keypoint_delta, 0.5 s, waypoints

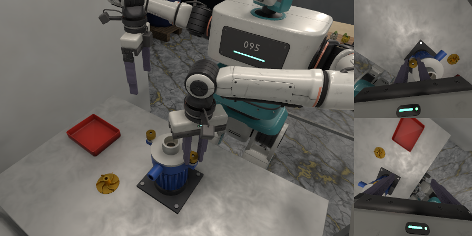R -113 429 635, 0 100 0, 20 0 98, 128. L 56 508 371, 0 100 0, -97 0 -25, 27. Base. Camera 708, 1 69 72, 100 -2 0

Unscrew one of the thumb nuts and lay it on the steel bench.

R499500500 L498500501542500491459500507 B500500500
